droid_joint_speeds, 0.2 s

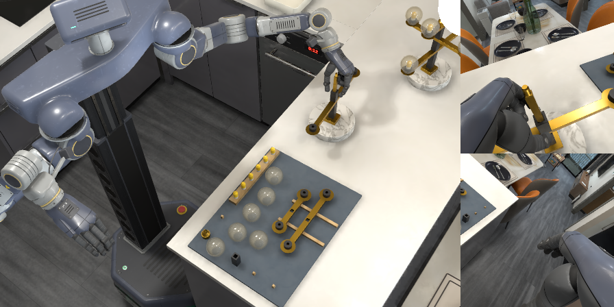R joints 91 86 -37 111 98 -105 12, 342 -369 392, 1 0 -100, 99 15 1, 96, tips 15 -12 123, 21 106 124, 4 106 125, -13 107 122, -28 104 102. L joints 89 66 -64 68 90 -76 -17, 451 534 171, 4 -38 -92, -99 -11 0, 19, tips 15 -23 125, 15 -71 125, 6 -44 71, -10 -41 64, -21 -39 56. Torso joints 704. Base. Camera 1111 -613 1614, -43 41 -80, 76 64 -8

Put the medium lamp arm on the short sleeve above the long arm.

[0.00, 0.00, 0.00, 0.00, 0.00, 0.00, 0.00, 0.00, 0.000, 0.000, 0.000, 0.000, 0.000, 0.000, 0.000, 0.000, 0.000, 0.000, 0.000, 0.000, 0.000, 0.000, 0.000, -0.05, 0.28, 0.20, 0.07, 0.09, -0.25, 0.25, 0.80, 0.000, 0.000, 0.000, 0.000, 0.000, 0.000, 0.000, 0.002, 0.007, 0.000, 0.000, 0.005, -0.002, 0.000, 0.007, 0.000, 0.000, 0.000, 0.00]
